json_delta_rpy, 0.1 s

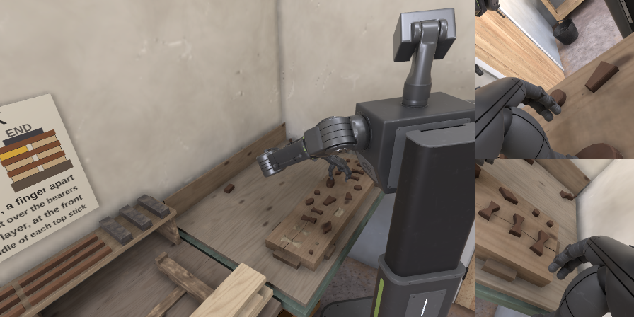R 372 -212 154, 4 2 -100, 86 50 4, 50, tips 13 8 104, 20 70 105, 5 71 106, -9 34 56, -18 33 50. L 372 62 96, -3 -6 -100, 53 85 -7, 50, tips 13 -8 105, 20 -70 105, 6 -70 106, -8 -34 55, -18 -33 50. Base. Camera -684 523 837, 88 -2 -47, -8 -99 -11

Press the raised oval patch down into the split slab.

{"left": {"position": {"x": 0.1, "y": 0.2, "z": -4.8}}}
